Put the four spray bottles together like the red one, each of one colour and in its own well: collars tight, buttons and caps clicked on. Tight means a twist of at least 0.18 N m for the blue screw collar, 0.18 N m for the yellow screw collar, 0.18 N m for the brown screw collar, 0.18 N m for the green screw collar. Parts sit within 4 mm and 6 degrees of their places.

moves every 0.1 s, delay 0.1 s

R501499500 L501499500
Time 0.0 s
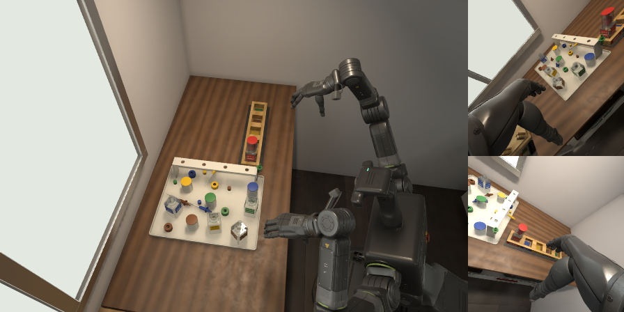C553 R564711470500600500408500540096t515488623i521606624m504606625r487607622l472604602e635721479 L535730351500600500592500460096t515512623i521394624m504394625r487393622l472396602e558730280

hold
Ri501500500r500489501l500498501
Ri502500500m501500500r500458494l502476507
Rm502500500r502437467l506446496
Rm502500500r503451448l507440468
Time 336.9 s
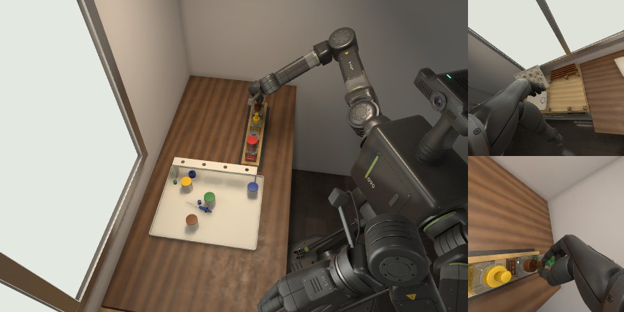C553 R521751526526594523436499576002t517533624i517557626m507545563r490543556l478542551e593667508 L521650285500600500596500529096t515512623i521394624m504394625r487393622l472396602e586657257

R499501498500507500500
R499501498500503500500
hold
hold
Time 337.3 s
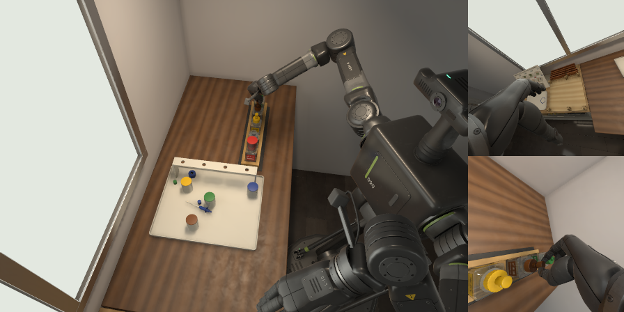C553 R521751526527594521441499580002t516533624i517557626m507545563r490543556l478542551e592668508 L520650285500600500596500529096t515512623i521394624m504394625r487393622l472396602e586657257

R500502498
R500503499
R500505499
R500506498
R500507498
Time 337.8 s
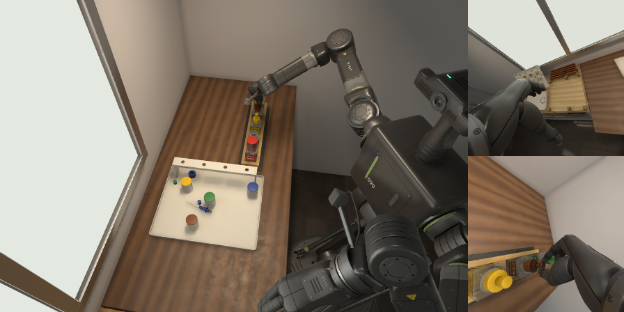C553 R521751526527594521441499581002t516533624i517557626m507545563r490543556l478542551e592668508 L521650284500600500596500529096t515512623i521394624m504394625r487393622l472396602e586657257

R499507499
hold
hold
hold
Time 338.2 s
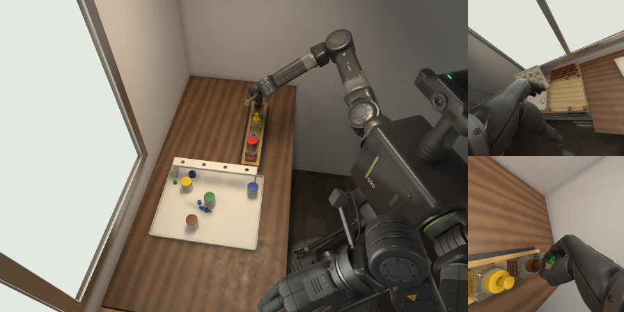C553 R521752526527594521441498581002t515533624i517557626m507545563r490543556l478542551e591668508 L521650284500600500596500529096t515512623i521394624m504394625r487393622l472396602e586657257

R499500500500500500500
hold
hold
hold
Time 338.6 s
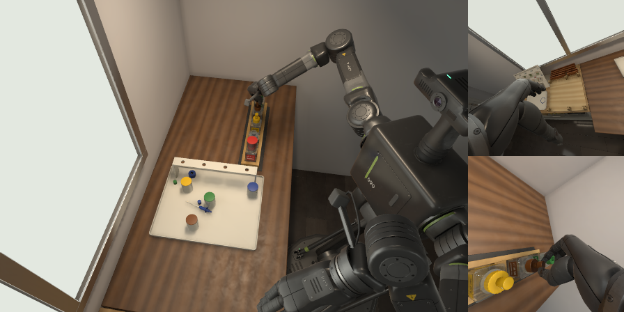C553 R521752526526594521441498581002t516533624i517557626m507545563r490543556l478542551e591668508 L521650284500600500596500529096t515512623i521394624m504394625r487393622l472396602e586657257

hold
R500499499
hold
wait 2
R500499499
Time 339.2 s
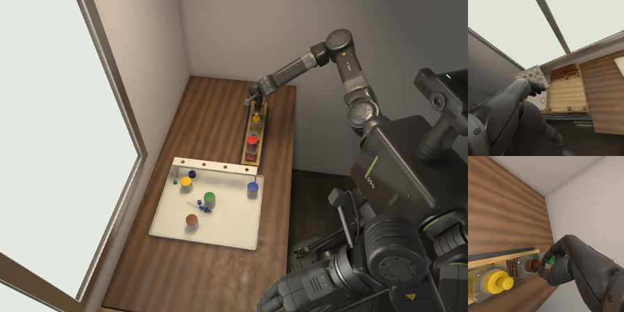C553 R521752527527594521441499581002t517533624i517557626m507545563r490543556l478542551e591668508 L520650285500600500596500529096t515512623i521394624m504394625r487393622l472396602e586657257

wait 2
R500499499
Rt505523491i503478490
R500502498t502510497i500490496
R501505498499499499500t500499500i501500500
R501506498i501501500
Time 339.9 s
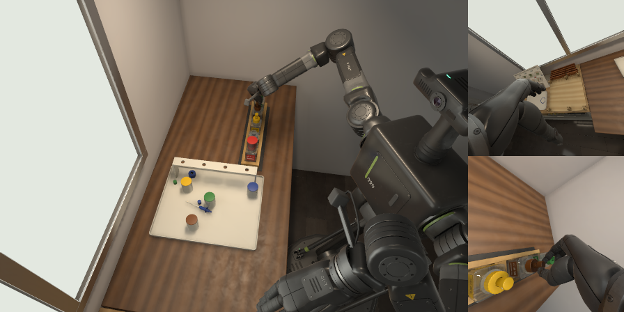C553 R521752526527594521441499580003t516533624i516558625m507545563r490543556l478542551e591668508 L520650285500600500596500529096t515512623i521394624m504394625r487393622l472396602e586657257

R500504498500500500500t501499500i501502500
R499501499t500499500i500502500
Rt500496500i500504500
R500498499500501500500t499494500i499507500m500499505r500498504l500499504
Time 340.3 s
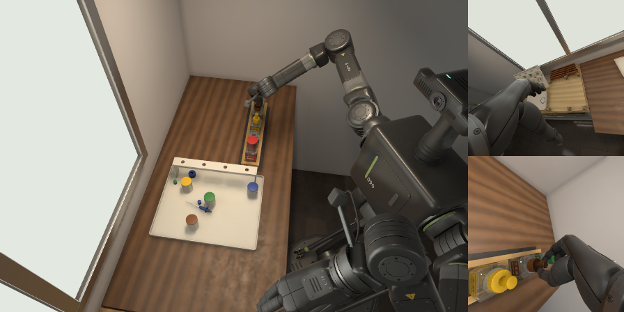C553 R521754526527594521440499580007t516531624i517560626m507545563r490543556l478542551e591669508 L520650285500600500596500529096t515512623i521394624m504394625r487393622l472396602e586657257

Rt499499500i499502500m500499506r500499504l500499503
R497498497500499500500t499495500i499506500m500500506r500497504l501497504
R492497494500496500500t499497500m500500502r500499505l501499504
R481495487500492500500i499504500m499500502
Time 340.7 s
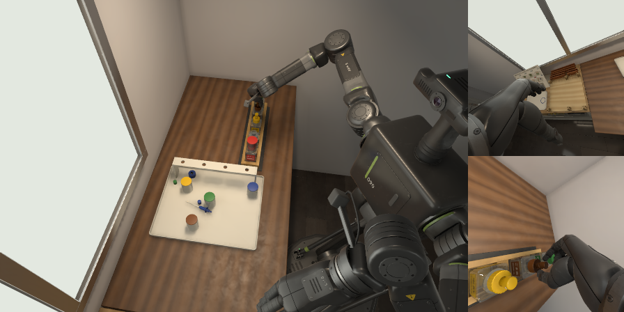C553 R520754525527594521440499580015t515525624i516567626m507544569r490540561l479539555e590669508 L520650285500600500596500529096t515512623i521394624m504394625r487393622l472396602e586657257

R471493480500488499500m499500502r500501503l500500503
R463494474500485499500r500500502
R458495471500483500500m500500502r500500502l500500502
R456496469500481500500m500500502
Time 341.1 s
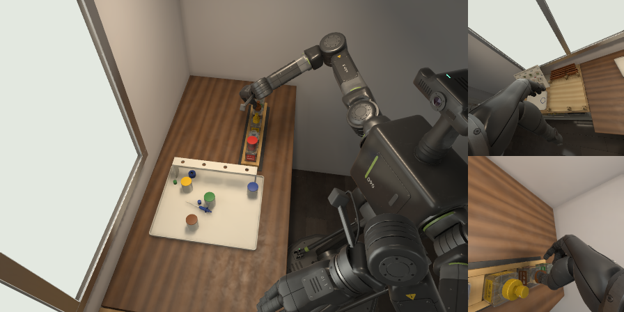C553 R507752517524594525426500568017t515524624i515570626m506544571r490540565l479539559e583674508 L520650285500600500596500529096t515512623i521394624m504394625r487393622l472396602e586657257

R457497468500481500500m500500502r500500501
R457497466499480500500m500500502
R458497466499480500500m500500502
R459497465500480499500
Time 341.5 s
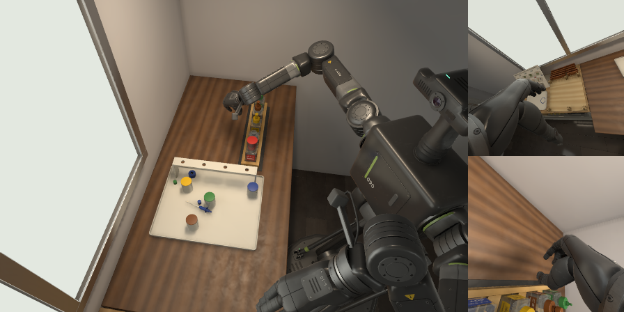C553 R489751504516594530411501545017t515524624i515570626m506543573r490540566l478539560e572682505 L520650285500600500596500529096t515512623i521394624m504394625r487393622l472396602e586657257

R460498464500480499500
R461498463500480500500
R463498463500480500500
R464498461500479500500
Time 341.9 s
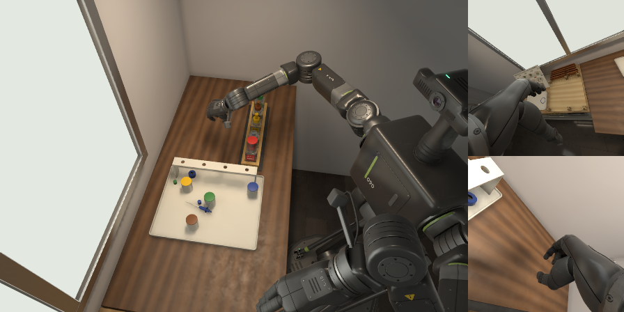C553 R471751489509594533402503518017t515524624i515570626m506543574r490540566l478539560e561689500 L520650284500600500596500529096t515512623i521394624m504394625r487393622l472396602e586657257

R464498460500479500500e473510483
R465498459500479500500e473510481
R466497459500478500500e473510479
R468499459500478499500e473509477
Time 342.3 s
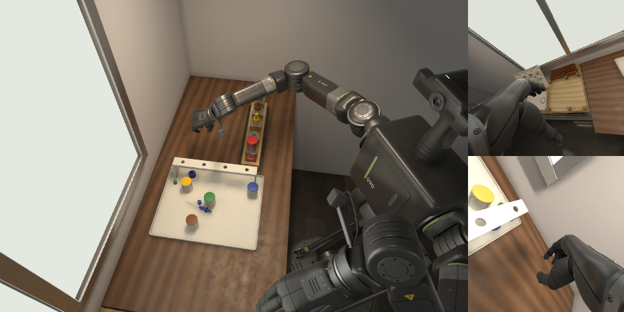C553 R456750473499594535401504487017t515524624i515570626m506543574r490540566l478539560e549694492 L520650284501600500596500529096t515512623i521394624m504394625r487393622l472396602e586657257

R468498457500478500500
R470498457500478500500
R472497456500478500500
R473499455500478500500
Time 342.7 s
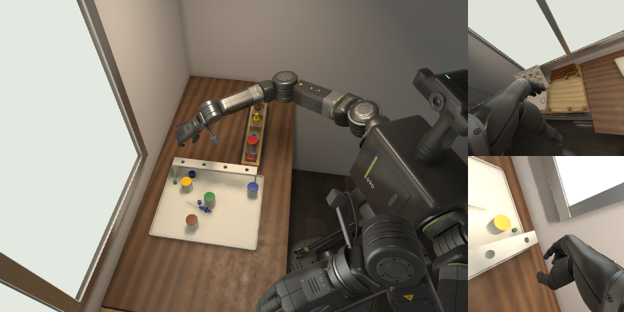C553 R442750455490594533410506457017t515524624i515570626m506543574r490540566l478539560e538697480 L520650284501600500596500529096t515512623i521394624m504394625r487393622l472396602e586657257

R474502455501478500500
R478511458501480500500
R481520463500482500500
R486532472500486500500
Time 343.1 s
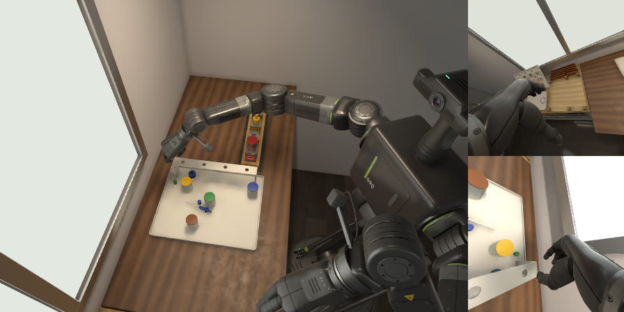C553 R431754437482594529427507432017t515524624i515570626m506543574r490540566l478539560e528701464 L520650284501600500596500529096t515512623i521394624m504394625r487393622l472396602e586657257

R491540480501490501500
R496543487501493501500
R499541493
R500532497
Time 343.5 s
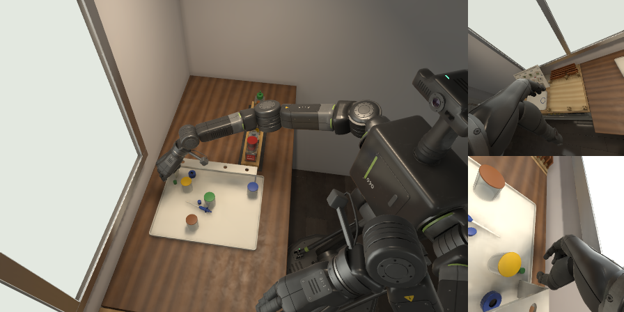C553 R427770429478594527437507423017t515524624i515570626m506543574r490540566l478539560e525708451 L520650284501600500596500529096t515512623i521394624m504394625r487393622l472396602e586657257

R500521498500499500500
R501509499
hold
hold
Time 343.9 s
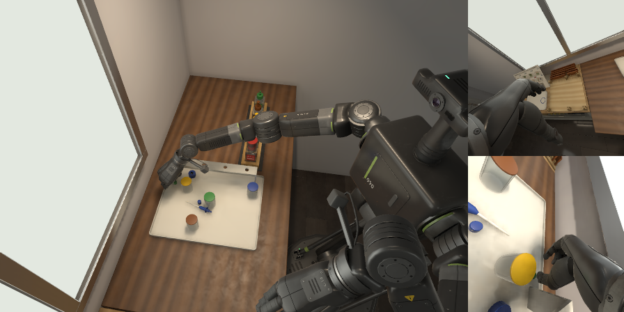C553 R427779428478594527438507422017t515524624i515570626m506543574r490540566l478539560e524711446 L520650284501600500596500529096t515512623i521394624m504394625r487393622l472396602e586657257

hold
hold
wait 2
R502498501
hold
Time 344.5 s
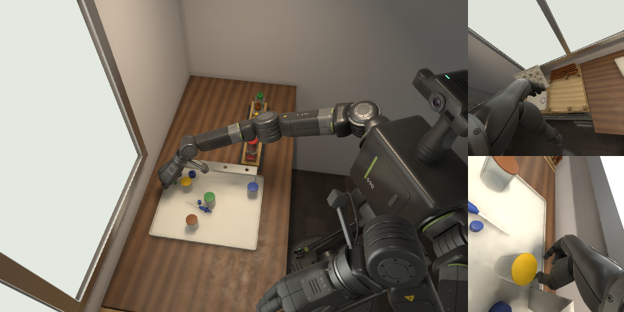C553 R427779429478594527438507422017t515524624i515570626m506543574r490540566l478539560e524711446 L520650284501600500596500529096t515512623i521394624m504394625r487393622l472396602e586657257

hold
hold
R503500501
R504503504
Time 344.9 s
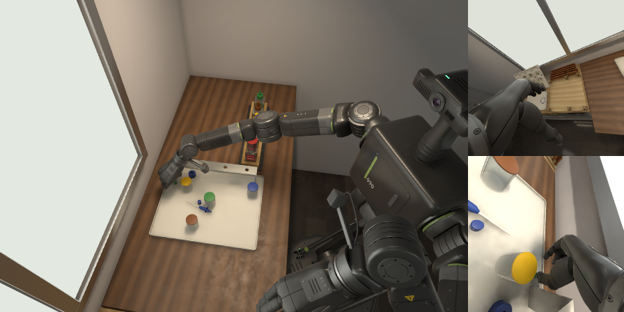C553 R427779429478594527438507422017t515524624i515570626m506543574r490540566l478539560e525711447 L520650284501600500596500529096t515512623i521394624m504394625r487393622l472396602e586657257

R505506508
R505508509
R506509510
R506508509t500502500i500496499
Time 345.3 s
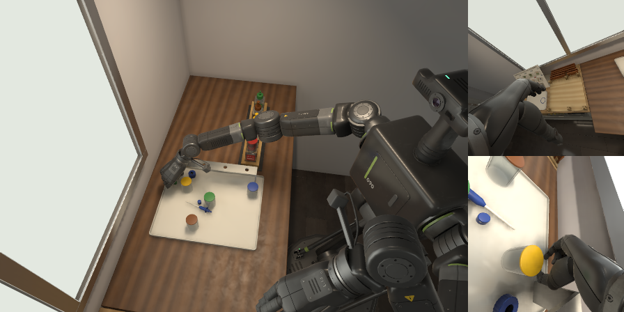C553 R429783433478594527438508422017t515524624i515570626m506543574r490540566l478539560e526713449 L520650284501600500596500529096t515512623i521394624m504394625r487393622l472396602e586657257

R504504507t500504501i500494500
R503502503t500504500
R502500501t500505500i500495500
R501499500500499500500t500505500i500494500
